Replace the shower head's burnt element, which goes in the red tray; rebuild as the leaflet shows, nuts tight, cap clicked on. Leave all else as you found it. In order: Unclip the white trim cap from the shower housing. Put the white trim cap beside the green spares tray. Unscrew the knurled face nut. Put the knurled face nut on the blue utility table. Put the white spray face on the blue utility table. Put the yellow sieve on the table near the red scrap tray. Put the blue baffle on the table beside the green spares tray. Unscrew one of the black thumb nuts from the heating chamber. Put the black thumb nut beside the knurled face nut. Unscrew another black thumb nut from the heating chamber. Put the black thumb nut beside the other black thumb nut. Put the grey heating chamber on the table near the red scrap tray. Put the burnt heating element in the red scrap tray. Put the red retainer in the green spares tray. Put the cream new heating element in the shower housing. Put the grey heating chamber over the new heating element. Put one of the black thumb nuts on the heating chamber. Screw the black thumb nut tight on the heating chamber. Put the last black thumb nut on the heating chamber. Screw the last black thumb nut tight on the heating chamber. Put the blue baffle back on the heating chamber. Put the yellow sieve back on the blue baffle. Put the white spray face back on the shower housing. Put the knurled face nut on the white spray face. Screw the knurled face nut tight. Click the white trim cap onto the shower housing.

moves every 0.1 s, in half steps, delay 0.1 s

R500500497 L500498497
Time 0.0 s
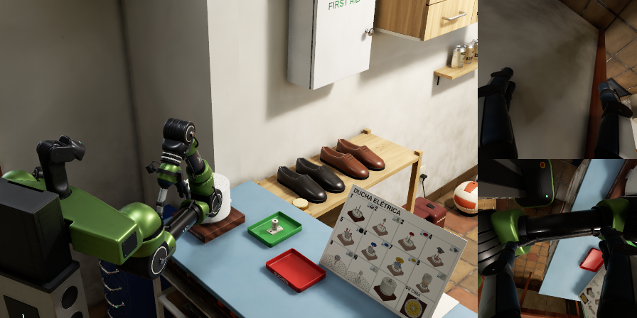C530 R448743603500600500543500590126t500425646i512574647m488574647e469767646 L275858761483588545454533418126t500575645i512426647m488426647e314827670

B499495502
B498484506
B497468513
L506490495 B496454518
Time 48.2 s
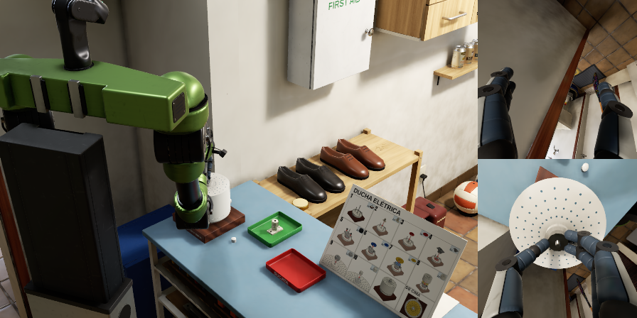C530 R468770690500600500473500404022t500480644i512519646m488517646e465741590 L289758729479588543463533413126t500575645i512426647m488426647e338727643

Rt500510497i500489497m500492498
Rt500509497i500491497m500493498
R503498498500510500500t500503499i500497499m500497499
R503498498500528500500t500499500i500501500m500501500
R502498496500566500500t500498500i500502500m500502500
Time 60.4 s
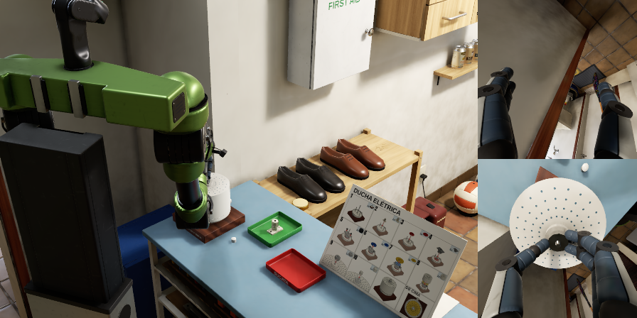C530 R468770690500600500472500404022t500480644i512520646m488518646e465741591 L289758729479588543463533413126t500575645i512426647m488426647e338727643

hold
hold
R503496498500512500500t500509497i500490497m500494498
R503496498500530500500t500503499i500497499m500498499
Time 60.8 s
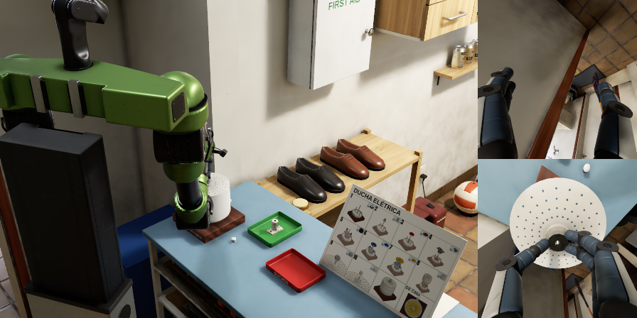C530 R468770690500600500474500403022t500480644i512520646m488518646e465741590 L289758729479588543463533413126t500575645i512426647m488426647e338727643

R502496496500568500500t500499500i500501500m500501500
R502498496500604500500t500498500i500502500m500502500
R502498496500632500500t500497500i500503500m500503500
R502498496500644500500t500498500i500503500
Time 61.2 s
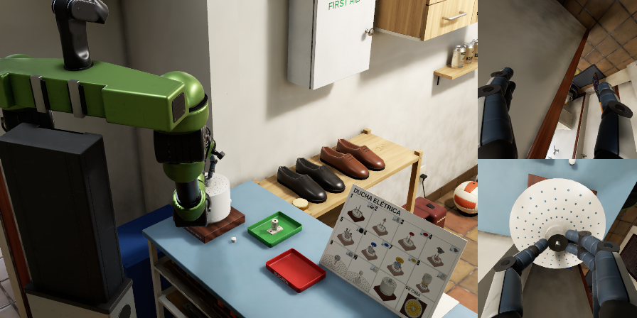C530 R468770690499600499441499419027t500477645i512521647m488520646e464740592 L289758729479588543463533413126t500575645i512426647m488426647e338727643

R502498496501650497500t500498500i500503500m500502500
R503496498501646497500t500502501i500495500m500497501
R503496498501616497500t500503501i500495500
R502496499501576497500
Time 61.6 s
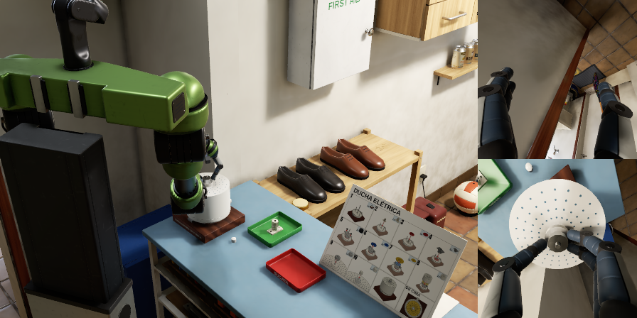C530 R469770689499600500401499485028t500476645i512522647m488521646e461734601 L289758729479588543463533413126t500575645i512426647m488426647e338727643

R501496497499522498500i500499500m500499500
R501498497499474498500t500505498i500496498m500495498
R502498496500424500500t500511496i500491497m500491497
R501498497500388500500t500515494i500487496m500487496
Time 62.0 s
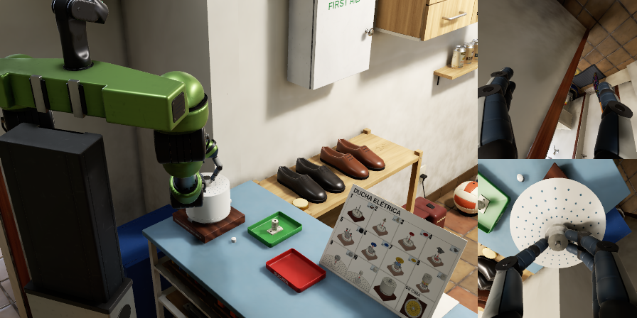C530 R469770690500600500400500498024t500478645i512519646m488520647e460732605 L289758729479588543463533413126t500575645i512426647m488426647e338727643

R501498497500364500500i500488496m500488496
R501498497502352499500t500515495i500488496m500488496
R501496497502348499500m500488496
R502496499504356500500t500511496i500491497m500491497
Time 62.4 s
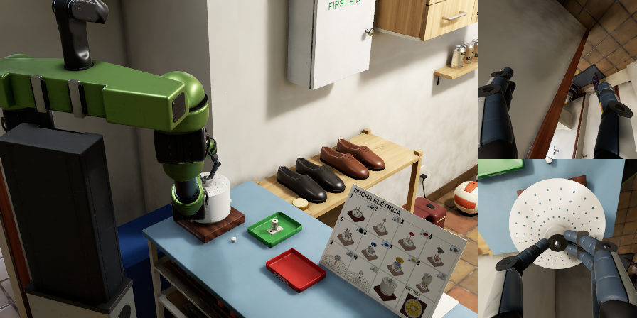C530 R468770690499600499426499433022t500479645i512518646m488519646e462737597 L289758729479588543463533413126t500575645i512426647m488426647e338727643

R502496499504404500500t500504499i500497499m500497499
R502496499504466500500t500499500i500501500m500501500
R503498498503540501500t500498500i500502500m500502500
R502498496501594502500t500497500i500503500m500503500
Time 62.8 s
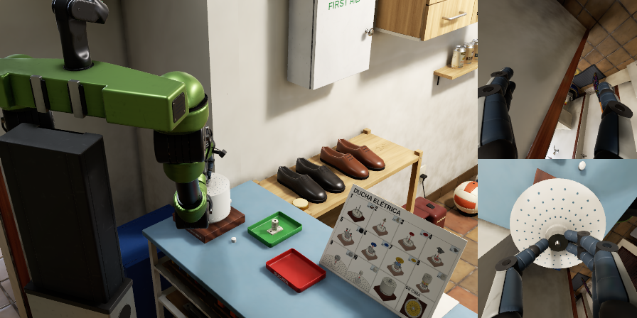C530 R468770690500600500464500407025t500478645i512519646m488520647e465741591 L289758729479588543463533413126t500575645i512426647m488426647e338727643

R502498496500630500500t500496500i500504500m500503500
R502498499500644500500i500503500
R502498499501650497500t500498500i500503500m500503500
R503496498501646497500t500504500i500496500m500495500
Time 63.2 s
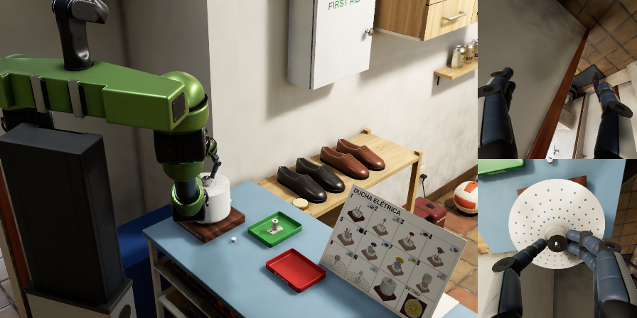C530 R468770689498600500415499448032t500474645i512523646m488523647e462738596 L289758729479588543463533413126t500575645i512426647m488426647e338727643

R502496496501618497500
R502496496499576498500
R502496496499522498500t500504500i500501500
R503496498499474498500t500504499i500496499m500496499
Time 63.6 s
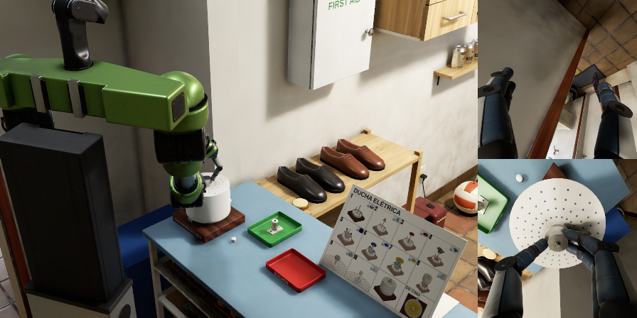C530 R469770690500600501400500505026t500477645i512520647m488519647e460732605 L289758729479588543463533413126t500575645i512426647m488426647e338727643

R502498496500424500500t500510496i500492497m500492497
R501498497500386500500t500512495i500488496m500490496
R501498497500362500500t500509497i500490497m500492497
R501498497502352499500t500511496i500489496m500492497
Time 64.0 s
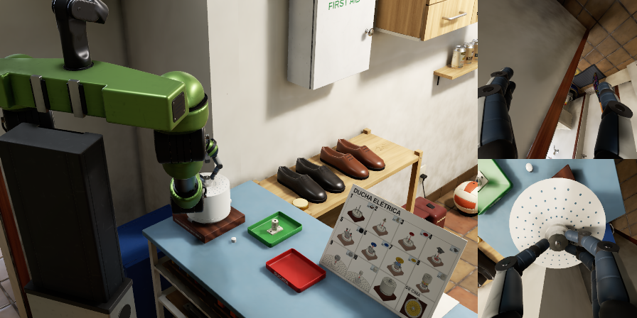C530 R469770690499600499405499467022t500480644i512520646m488517646e461734601 L289758729479588543463533413126t500575645i512426647m488426647e338727643

R501496497503348501500t500512496i500488496m500491497
R501496497504356500500t500510497i500491498m500493498
R503496498504404500500t500503499i500497499m500498499
R503496498504466500500t500499500i500501500m500501500
